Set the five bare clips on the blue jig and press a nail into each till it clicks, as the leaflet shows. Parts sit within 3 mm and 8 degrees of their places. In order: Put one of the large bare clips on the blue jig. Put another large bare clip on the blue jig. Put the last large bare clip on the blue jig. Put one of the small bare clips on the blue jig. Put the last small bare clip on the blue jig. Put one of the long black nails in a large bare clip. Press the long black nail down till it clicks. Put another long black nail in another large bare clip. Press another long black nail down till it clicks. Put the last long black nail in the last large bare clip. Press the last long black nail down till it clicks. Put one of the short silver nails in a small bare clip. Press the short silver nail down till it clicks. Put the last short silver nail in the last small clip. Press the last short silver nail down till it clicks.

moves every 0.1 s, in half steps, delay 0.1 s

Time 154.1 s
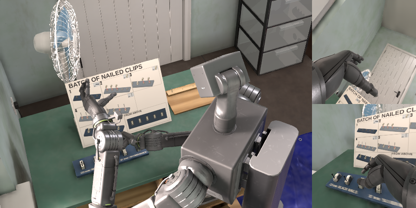C546 R444860540426565481469493595009t513524604i513555605m506537562r492534555l482533550e557844542 L442754515525505597589538475081t513510603i518411604m503411605r489410602l476412586e448818417

R604494577499512498500e597480548
R607498578499514498500e600474546
R607500578499514498500e600468540
R607500578499514498500e601460537
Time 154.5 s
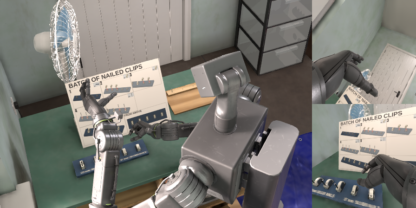C546 R460860552426566485475494597009t513524604i513555605m506537562r492534555l482533550e570841548 L442754516525505597589538475081t513510603i518411604m503411605r489410602l476412586e448818417

R607500580497516499500e598452534
R607500580497516499500e597446532
R606500581499516498500e592440530
R604500581499516498500e587434528
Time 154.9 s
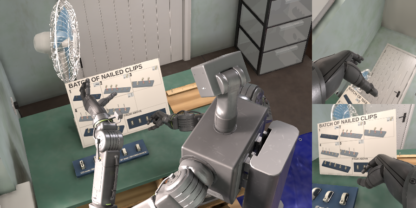C546 R478860567425566491483495599009t513524604i513555605m506537562r492534555l482533550e588833555 L442754516525505597589538475081t513510603i518411604m503411605r489410602l476412586e448817417

R601498585499516498500e579430526
R598500588499516498500e572426525
R592500595499518498500e561428523
R587500599499518498500
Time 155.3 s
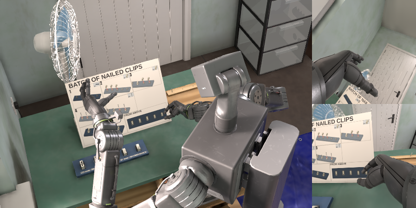C546 R496860582426567497492497600009t513524604i513555605m506537562r492534555l482533550e603820560 L442754516525505597589538475081t513510603i518411604m503411605r489410602l476412586e448818417

R577500607497518499500
R566498611497516499500e522444523
R546498620499516498500e501454534
R526498625499516496500
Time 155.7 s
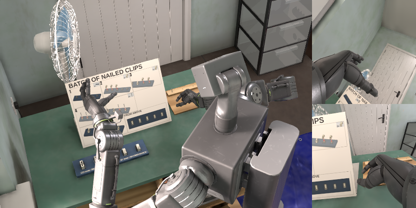C546 R509860601426567503502498600009t513524604i513555605m506537562r492534555l482533550e611809563 L442754516525505597589538475081t513510603i518411604m503411605r489410602l476412586e448818417

R502502629499516498500
R486508626499516498500
R474522618499514498500
R470538603499514498500
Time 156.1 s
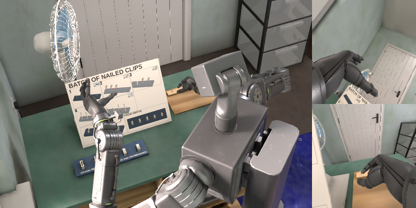C546 R509861624427568508511499599009t513524604i513555605m506537562r492534555l482533550e605805571 L442754516524505597589538475081t513510603i518411604m503411605r489410602l476412586e448818417

R472556569499512498500
R476566536
R482560509e454550486
R487548499e465538488
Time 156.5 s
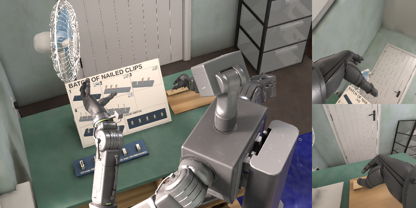C546 R504871636428569512516500599009t513524604i513555605m506537562r492534555l482533550e593814573 L442754516524505597589538475081t513510603i518411604m503411605r489410602l476412586e448818417

R490534497500502500500
R495524498
R497512497
hold
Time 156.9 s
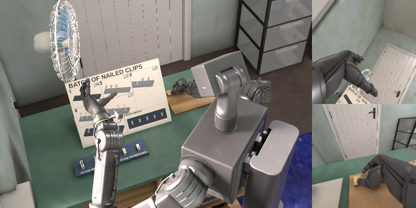C546 R502877636428569512517500599009t513524604i513555605m506537562r492534555l482533550e589819571 L442754516524505597589538475081t513510603i518411604m503411605r489410602l476412586e448818417

hold
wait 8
Rt500505500i501495500
hold
Rt500505500i501495500
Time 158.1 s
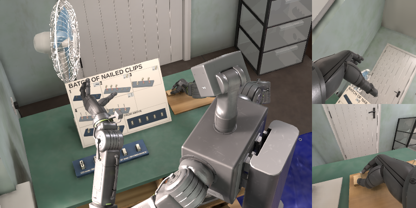C546 R502878636429569512517500599008t513525604i513554605m506537562r492534555l482533550e588820570 L442754516524505597589538475081t513510603i518411604m503411605r489410602l476412586e448818417

Rt500505500i500495500
Rt500504500i500495500
Rt500505500i500495500
Rt500505500i501495500
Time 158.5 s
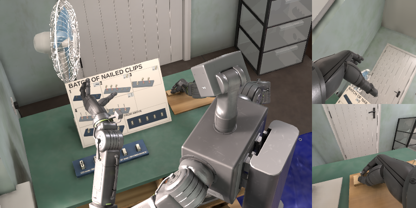C546 R502878636429569512517500599000t513531605i513547606m506537562r492534555l482533550e588820570 L442754516524505597589538475081t513510603i518411604m503411605r489410602l476412586e448818417

Rt500502500i500497500
Rt500501499
Ri500498499m500500499
Rr500500499l500500499
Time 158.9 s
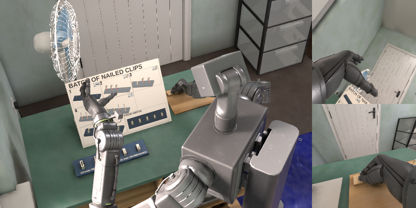C546 R502878636428569512517500599000t513533605i514546606m506537562r492534555l482533550e588820570 L442754516524505597589538475081t513510603i518411604m503411605r489410602l476412586e448818417

hold
hold
R501488497
R501478497
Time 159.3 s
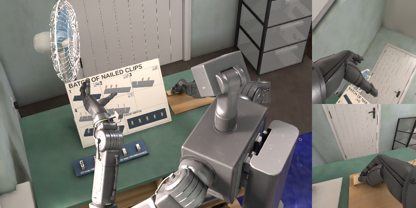C546 R502878636429569512517500598000t512531605i514543605m506537561r492534554l482533549e588820570 L442754516524505597589538475081t513510603i518411604m503411605r489410602l476412586e448818417

R501466497
R502454495500498500500
R507436484500492500500
R512424465500486500500e547430526
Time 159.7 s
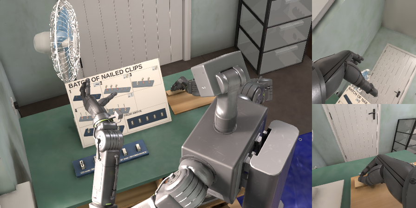C546 R502873636429569512517500599000t512531605i514543605m506537561r492534554l482533549e590817572 L442754516524505597589538475081t513510603i518411604m503411605r489410602l476412586e448818417

R522434431500482500500e562426514
R529452400500478500500e568432498
R533474379500474500500e568450481
R530488371500472500500e562466473
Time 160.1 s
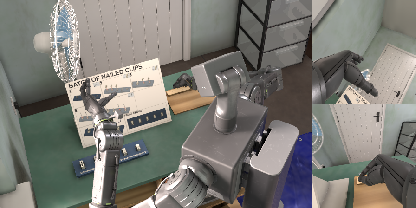C546 R506862626428569506508500600000t512531605i514543605m506537561r492534554l482533549e601805574 L442754516525505597589538475081t513510603i518411604m503411605r489410602l476412586e448818417

R515496371500472500500e546486471
R494498371500470500500e529500475
R467498375500470500500e506512487
R448498381498470501500e487522499
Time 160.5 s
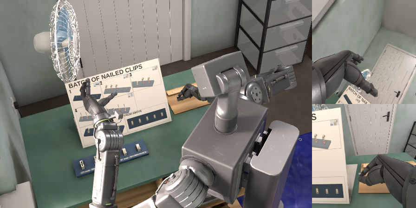C546 R509860604428569494492500600000t512531605i514543605m506537561r492534554l482533549e610801569 L442754516524505597589538475081t513510603i518411604m503411605r489410602l476412586e448818417

R429498388499470503500e466534507
R417498395501468502500
R409498403500468500500
R403498408500468500500
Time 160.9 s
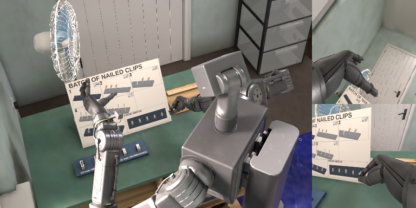C546 R497860583430569482474500597000t512531605i514543605m506537561r492534554l482533549e605807569 L442754516524505597589538476081t513510603i518411604m503411605r489410602l476412586e448818417

R399498414498470501500
R395498415500470500500
R394498418500470500500e405554504
R392498418500470500500e397548500
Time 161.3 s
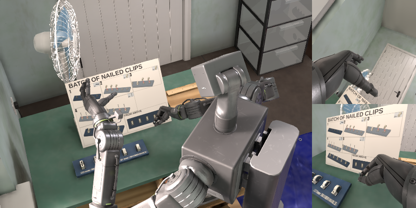C546 R480861568435569470458500591000t512531605i514543605m506537561r492534554l482533549e592818570 L442754516524505597589538476081t513510603i518411604m503411605r489410602l476412586e448818417

R392498418500472500500e393544496
R394502419500474500500e392540487
R403510425500478500500e400536482
R418520436500480500500
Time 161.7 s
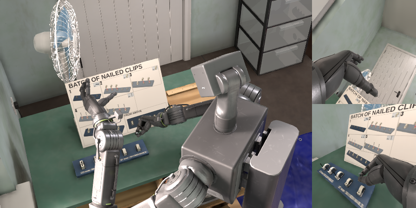C546 R461861554441569459443500582000t512531605i514543605m506537561r492534554l482533549e574826569 L442754516524505597589538476081t513510603i518411604m503411605r489410602l476412586e448818417

R444532456501486502500
R471540475
R489536489
R498526494
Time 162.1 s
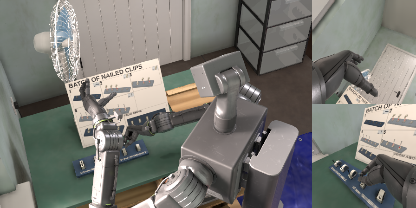C546 R450866545444569454436500577000t512531605i514543605m506537561r492534554l482533549e563831565 L442755516524505597589538476081t513510603i518411604m503411605r489410602l476412586e448818417

R499514498500500500500
hold
hold
R502500499
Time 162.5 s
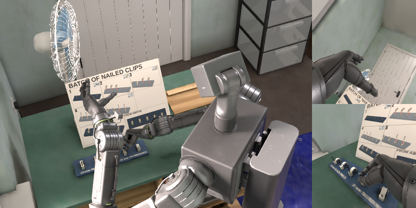C546 R450870544444569454436500577000t512531605i514543605m506537561r492534554l482533549e562832563 L442754516524505597589538476081t513510603i518411604m503411605r489410602l476412586e448818417

hold
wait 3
R502500499494500500500
R500504500487500501500
R499506503482500503500
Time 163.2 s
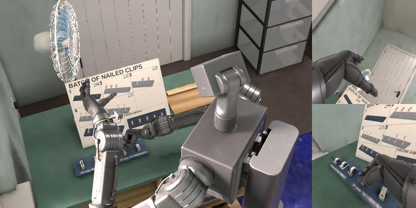C546 R450870544444569453436500577000t512531605i514543605m506537561r492534554l482533549e562832563 L442754516524505597589538475081t513510603i518411604m503411605r489410602l476412586e448818417

R499506503482500503500
R501506502
R502508499494500500500
R502510499
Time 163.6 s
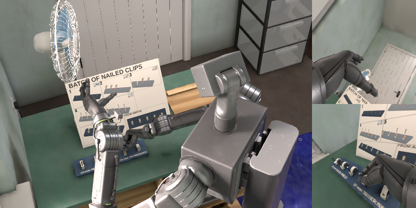C546 R449871545444563447436507576000t512531605i514543605m506537561r492534554l482533549e562832564 L442754516524505597589538475081t513510603i518411604m503411605r489410602l476412586e448818417

R501512497
R501510497
R502510499
R502506499
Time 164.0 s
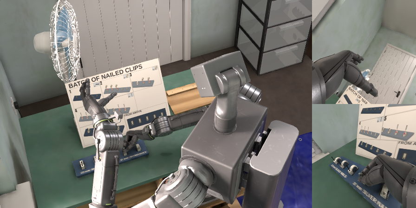C546 R449873544444562446436508576000t512531605i514543605m506537561r492534554l482533549e562832563 L442754516524505597589538475081t513510603i518411604m503411605r489410602l476412586e448818417

hold
hold
hold
R502500499t501502500
R502502499t501500500
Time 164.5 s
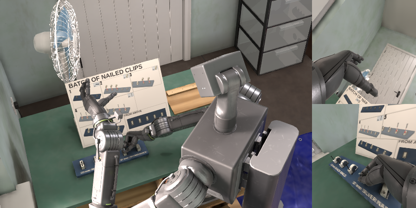C546 R449874545444562446436508576000t512531605i514543605m506537561r492534554l482533549e562832563 L442754516524505597589538475081t513510603i518411604m503411605r489410602l476412586e448818417

Rt500499500
Rt500499500i500503501
Rt500498500
Rt500498500i499505501
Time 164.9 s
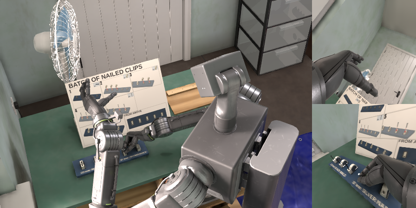C546 R449874545444563446436508576000t512529605i514542605m506537561r492534554l482533549e562833563 L442754516524505597589538475081t513510603i518411604m503411605r489410602l476412586e448818417

Rt500492499i498511500r500500501
Rt500495499m500500501l500500501
Rt500498499i499508499
hold
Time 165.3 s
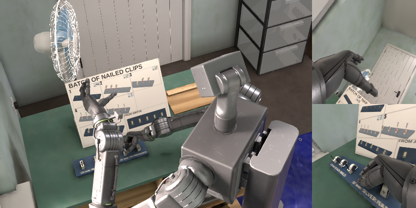C546 R449874545444562446436508576007t512524605i513550606m506537561r492534555l482533549e562833563 L442754516524505597589538475081t513510603i518411604m503411605r489410602l476412586e448818417

Rt500501500i500504499
Ri500504500
hold
hold
